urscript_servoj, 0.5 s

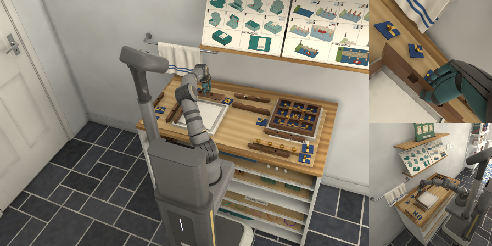R joints -48 46 -39 74 24 44 10, 576 216 97, -19 0 -98, 98 2 -19, 13, tips 12 25 105, 18 50 106, 3 51 105. Torso joints 445. Base. Camera -837 -463 1341, 63 38 -68, 43 -90 -11
servoj([-0.8434, 0.7952, -0.6722, 1.2906, 0.4117, 0.7716, 0.1830])
rq_move(213)
set_thumb([0.012, 0.025, 0.105])
set_index([0.018, 0.050, 0.106])
set_middle([0.003, 0.051, 0.105])
set_torso([0.445])
set_base([0.000, 0.000, 0.0000])

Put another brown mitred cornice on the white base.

servoj([-0.8114, 0.8280, -0.6563, 1.2760, 0.4236, 0.7685, 0.1726])
rq_move(255)
set_thumb([0.013, 0.028, 0.104])
set_index([0.018, 0.047, 0.105])
set_middle([0.003, 0.050, 0.105])
